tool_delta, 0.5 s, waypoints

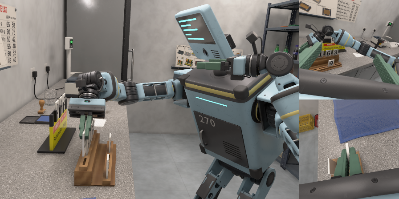R -177 290 775, 8 65 -75, -99 0 -11, 4. L 187 58 859, -86 7 50, 50 -5 87, 110. Base. Camera 439, 2 21 98, 100 -7 0

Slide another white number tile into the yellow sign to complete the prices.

R504549391500500500496 L500500500 B500500500
